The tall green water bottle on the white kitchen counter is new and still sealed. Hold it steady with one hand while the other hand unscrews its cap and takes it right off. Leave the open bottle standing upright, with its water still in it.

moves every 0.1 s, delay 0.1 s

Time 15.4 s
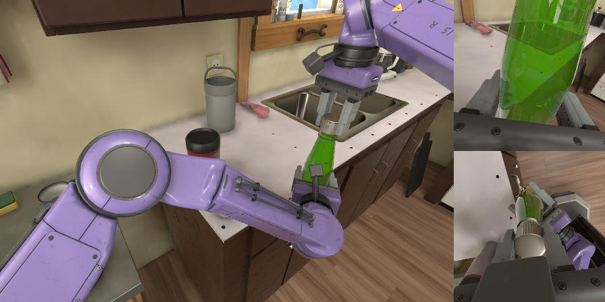C537 R552559354500600500556500417038e574529277 L555598361533517593594500467068e467542300

R500473500
R499472499 L499497500
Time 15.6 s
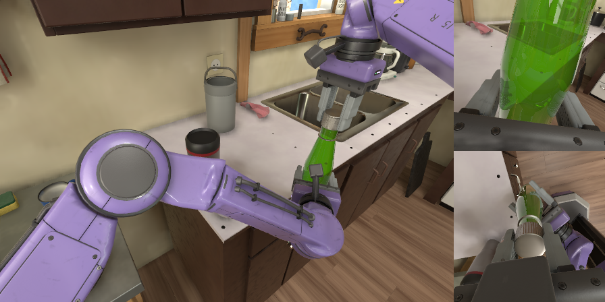C537 R552556354500600500556500417038e572529277 L555598361533517593594500467068e467542300

R498480499 L498494507
L496489517
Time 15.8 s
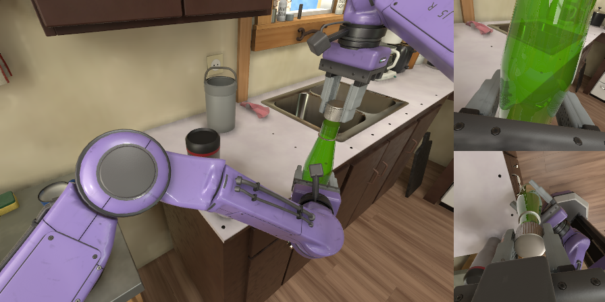C537 R552551354500600500556500417038e567529278 L555597361533517593594500467068e467542300

R500497499 L493486532
L490485545
